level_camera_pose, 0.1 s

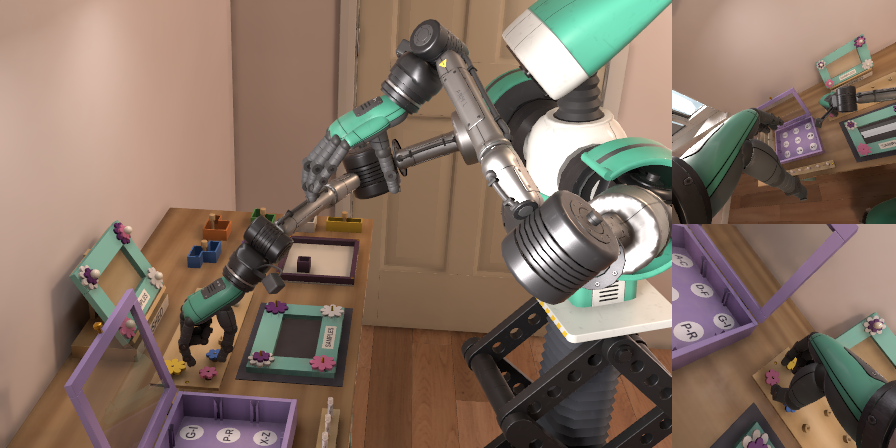R -193 771 1171, -3 100 -2, -94 -3 -34, 20, tips 15 23 124, 15 72 125, 7 43 74, -10 40 66, -22 39 60. L 34 429 1083, 0 100 0, 99 0 15, 96, tips 15 12 123, 21 -106 124, 4 -106 125, -13 -107 122, -28 -104 102. Camera 1617, 1 41 91, 100 -2 0
R452693543497600498406497466020t500500500i500500500m500500500r500500500l500500500 L508607521500600500599500515096t500500500i500500500m500500500r500500500l500500500

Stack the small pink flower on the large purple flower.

R452694542497600498406497466020
